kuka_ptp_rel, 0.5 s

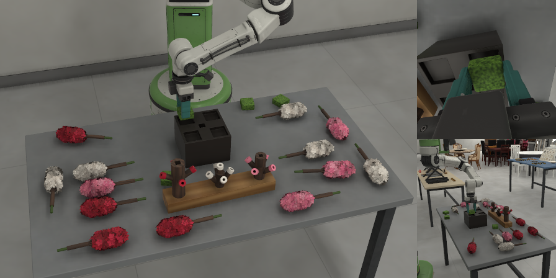R joints -56 82 121 122 -66 -70 2, 620 -12 854, 0 0 -100, -96 -27 0, 49. Torso joints 478. Base. Camera 2179 43 2005, -77 2 -63, 1 100 1

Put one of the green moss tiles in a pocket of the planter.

PTP_REL {A1 -0.78, A2 -0.63, A3 0.69, A4 -1.42, A5 -0.40, A6 1.51, A7 2.29}
GRIP(47.0)
